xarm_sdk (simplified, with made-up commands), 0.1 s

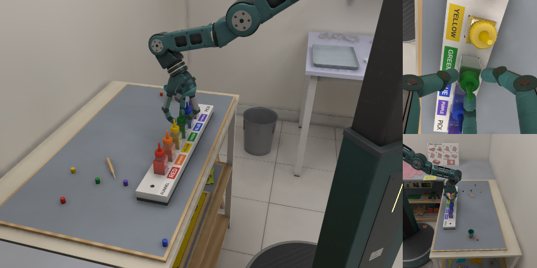R 380 345 113, 4 3 -100, 85 53 5, 36, tips 0 -26 152, 23 13 152, -22 13 152. Base. Camera -580 732 706, 76 -36 -54, -43 -90 -1
arm.set_servo_cartesian([380.1, 344.7, 113.0, 177.2, 0.0, 121.9])
arm.set_gripper_position(205)
arm.move_thumb(0.0, -26.2, 152.0)
arm.move_index(22.9, 13.2, 152.5)
arm.move_middle(-22.2, 12.8, 152.4)
base.move(0.0, 0.0, 0.0)

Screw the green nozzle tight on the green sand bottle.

arm.set_servo_cartesian([379.1, 345.5, 113.9, 177.2, 0.0, 149.4])
arm.set_gripper_position(207)
arm.move_thumb(0.0, -26.5, 152.1)
arm.move_index(23.2, 12.8, 152.4)
arm.move_middle(-22.5, 12.8, 152.5)
